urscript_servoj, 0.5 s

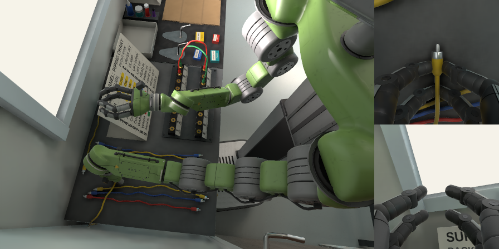R joints -17 -34 46 102 121 32 -41, 587 -138 1112, 99 -7 9, -5 -98 -21, 22, tips 19 -19 147, 18 19 147, -18 19 147, -18 -19 147. L joints -16 34 16 46 36 -116 30, 617 54 814, 2 4 -100, -91 42 0, 6, tips 19 11 145, 18 -11 145, -18 -3 145, -18 5 146. Torso joints 710. Base. Camera 379 247 1776, -7 -38 -92, -99 12 3
servoj([-0.2952, -0.5957, 0.7984, 1.7838, 2.1128, 0.5544, -0.7103]) # right
rq_move(210) # right
set_thumb([0.019, -0.019, 0.147]) # right
set_index([0.018, 0.019, 0.147]) # right
set_middle([-0.018, 0.019, 0.147]) # right
set_ring([-0.018, -0.019, 0.147]) # right
servoj([-0.2829, 0.5917, 0.2726, 0.7950, 0.6262, -2.0223, 0.5205]) # left
rq_move(242) # left
set_thumb([0.019, 0.011, 0.145]) # left
set_index([0.018, -0.011, 0.145]) # left
set_middle([-0.018, -0.003, 0.145]) # left
set_ring([-0.018, 0.005, 0.146]) # left
set_torso([0.710])
set_base([0.000, 0.000, 0.0000])

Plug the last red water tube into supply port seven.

servoj([-0.2958, -0.5983, 0.7987, 1.7871, 2.1117, 0.5550, -0.7099]) # right
set_thumb([0.019, -0.020, 0.147]) # right
set_ring([-0.018, -0.020, 0.147]) # right
servoj([-0.2856, 0.5576, 0.3518, 0.8232, 0.6830, -2.1323, 0.5817]) # left
rq_move(255) # left
set_thumb([0.019, -0.022, 0.123]) # left
set_index([0.018, 0.034, 0.111]) # left
set_middle([-0.018, 0.040, 0.108]) # left
set_ring([-0.018, -0.039, 0.108]) # left
set_base([0.000, 0.000, 0.0002])
